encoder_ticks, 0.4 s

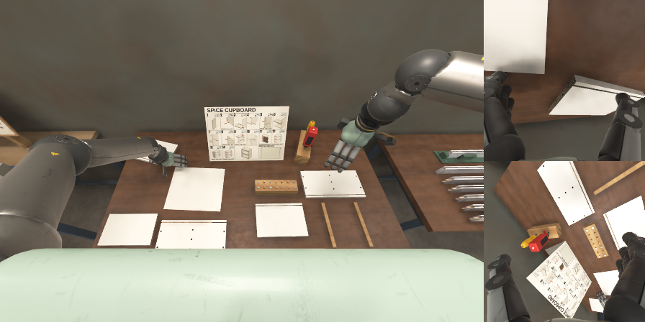R joints 109 64 -112 119 -77 -9 -10, 504 -348 364, 25 -8 -97, -86 43 -26, 126, tips 0 -92 134, 23 90 136, 0 90 136, -23 90 136. L joints 67 34 -123 56 -28 -14 34, 642 403 30, 38 19 -91, -10 98 16, 126, tips 0 91 135, 23 -90 136, 0 -89 137, -23 -89 137. Torso joints 922. Base. Head 0 57. Camera 125 -1 854, 54 0 -84, 0 -100 0
3291,2777,774,3407,1172,1942,1937,126,0,-92,134,23,90,136,0,90,136,-23,90,136,2812,2434,649,2682,1735,1884,2432,126,0,91,135,23,-90,136,0,-89,137,-23,-89,137,922,0,0,2048,2049,2700

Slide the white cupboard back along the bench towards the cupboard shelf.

3291,2776,774,3406,1172,1942,1937,126,0,-93,133,23,91,136,0,90,136,-23,91,135,2812,2444,644,2710,1733,1859,2432,126,0,90,135,23,-85,139,0,-89,138,-23,-89,138,921,0,0,2048,2049,2700
